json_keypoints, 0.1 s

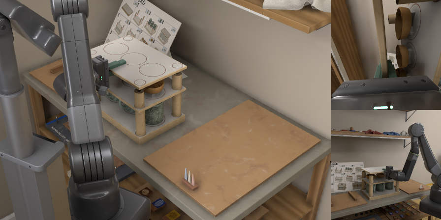R 508 181 237, 94 -34 -2, -2 1 -100, 10. Base. Camera -771 -671 1142, 72 38 -58, 47 -88 1
{"arm": {"points": [394.9, 222.4, 240.1, 507.9, 181.1, 252.3, 507.2, 181.3, 222.4]}, "base": [0.0, 0.0, 0.000]}

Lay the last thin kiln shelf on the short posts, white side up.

{"arm": {"points": [394.6, 223.5, 238.4, 506.8, 181.4, 250.0, 507.0, 181.3, 230.0]}, "base": [0.1, 0.1, 0.000]}
